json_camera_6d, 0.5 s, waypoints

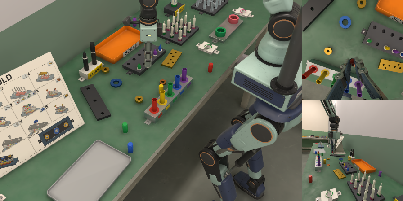R -13 -159 1476, -1 71 70, -3 -70 71, 13. Base. Camera 1051, 1 -71 -70
{"arm": {"position": [-0.013, -0.159, 1.476], "rotation": [-0.999, 0.013, -0.032, -0.032, -0.704, 0.710], "gripper": 0.013}, "base": [0.000, 0.000, 0.000]}

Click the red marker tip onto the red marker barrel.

{"arm": {"position": [0.006, -0.077, 1.365], "rotation": [-0.999, 0.017, -0.031, -0.034, -0.701, 0.712], "gripper": 0.006}, "base": [0.000, 0.000, 0.000]}
